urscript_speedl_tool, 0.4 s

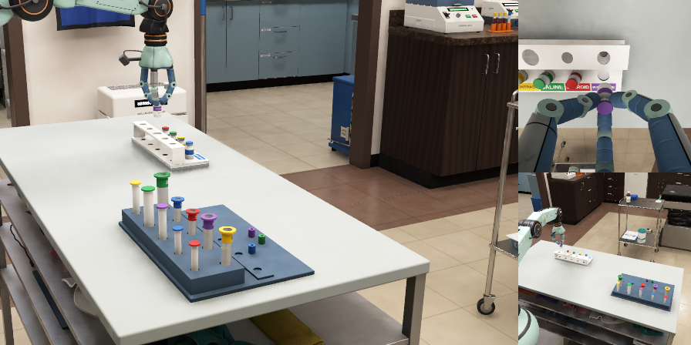R -269 415 1912, 0 100 1, 2 -1 100, 13, tips 0 -14 146, 13 7 146, -12 7 146. Base. Camera 540, 1 31 95, 100 -2 0

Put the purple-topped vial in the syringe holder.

speedl(in_tool([-0.002, -0.004, 0.084, 0.00, 0.00, 0.00]), a=5)
rq_move(254)
set_thumb([0.000, 0.000, 0.000])
set_index([0.000, 0.000, 0.000])
set_middle([0.000, 0.000, 0.000])
set_base([0.000, 0.000, 0.000])
